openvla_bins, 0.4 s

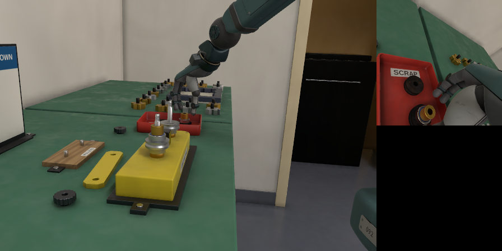R -8 -50 887, -6 96 28, -64 -25 73, 48, tips 15 15 124, 24 78 126, 6 78 125. Camera 245, 4 -96 -26

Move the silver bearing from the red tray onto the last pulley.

128 145 132 129 128 128 114 128 129 128 128 127 128 128 127 128
